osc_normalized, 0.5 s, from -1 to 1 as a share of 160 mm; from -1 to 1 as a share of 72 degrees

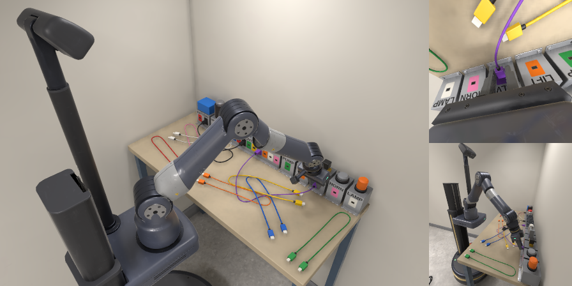R 653 -226 51, 41 1 -91, -5 100 -1, 23. Base. Camera -223 -645 939, 52 61 -60, 75 -66 -3

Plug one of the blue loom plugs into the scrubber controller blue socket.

[-0.052, 0.000, 0.099, 0.000, 0.001, -0.021, 0.59, -0.002, 0.001, 0.000]
